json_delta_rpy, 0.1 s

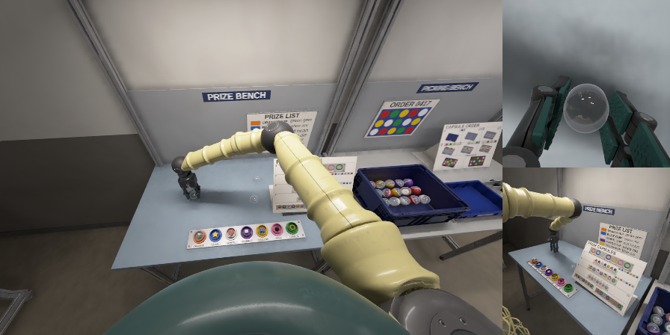R 740 218 37, 0 0 -100, 8 100 0, 44. Base. Camera 130 -14 826, 69 -12 -71, -17 -99 0

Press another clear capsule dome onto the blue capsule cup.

{"arm": {"position": {"x": -2.1, "y": -0.6, "z": 12.9}}}
